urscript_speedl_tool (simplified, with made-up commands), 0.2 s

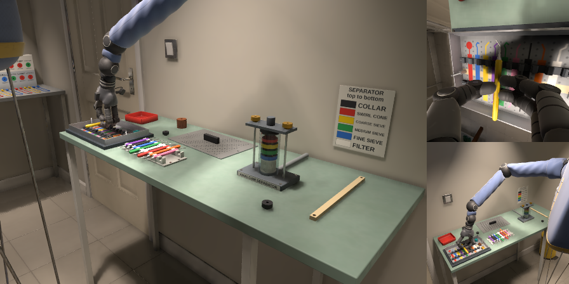R -470 372 1357, -25 94 24, 67 34 -66, 4, tips 0 -15 158, 15 12 160, -15 12 160. Base. Camera 1267, 0 32 95, 100 0 0

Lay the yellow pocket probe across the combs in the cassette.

speedl(in_tool([0.006, 0.029, 0.061, 0.02, 0.03, -0.02]), a=5)
rq_move(255)
set_thumb([0.000, 0.000, 0.000])
set_index([0.000, 0.000, 0.000])
set_middle([0.000, 0.000, 0.000])
set_base([0.000, 0.000, 0.00])
